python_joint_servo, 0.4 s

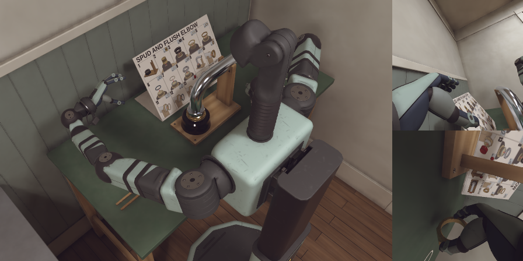R joints 96 67 34 121 51 83 -59, 364 -476 833, -1 -81 -58, 100 -1 -1, 58, tips 12 4 105, 20 71 106, 5 78 105, -9 36 47. L joints 73 21 91 35 -33 -77 -43, 600 54 1066, -32 -86 -39, -42 50 -76, 76, tips 13 5 104, 18 -84 106, 3 -83 105, -10 -83 102. Torso joints 754. Base. Camera -239 533 2013, 43 -44 -79, -72 -70 0
right.servo_j([1.674, 1.175, 0.600, 2.111, 0.888, 1.452, -1.028])
right.gripper.move(0.058)
right.move_thumb(0.012, 0.004, 0.105)
right.move_index(0.020, 0.071, 0.106)
right.move_middle(0.005, 0.078, 0.105)
right.move_ring(-0.009, 0.036, 0.047)
left.servo_j([1.266, 0.370, 1.588, 0.611, -0.580, -1.342, -0.746])
left.gripper.move(0.076)
left.move_thumb(0.013, 0.005, 0.104)
left.move_index(0.018, -0.084, 0.106)
left.move_middle(0.003, -0.083, 0.105)
left.move_ring(-0.010, -0.083, 0.102)
torso.move(0.754)
base.move(0.000, 0.000, 0.000)

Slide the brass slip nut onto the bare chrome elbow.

right.servo_j([1.831, 0.982, 0.309, 2.120, 0.850, 1.360, -0.803])
right.gripper.move(0.043)
right.move_thumb(0.013, 0.027, 0.103)
right.move_index(0.018, 0.065, 0.105)
right.move_middle(0.006, 0.062, 0.103)
right.move_ring(-0.009, 0.036, 0.046)
left.servo_j([1.265, 0.367, 1.591, 0.605, -0.577, -1.347, -0.748])
left.move_index(0.018, -0.083, 0.105)
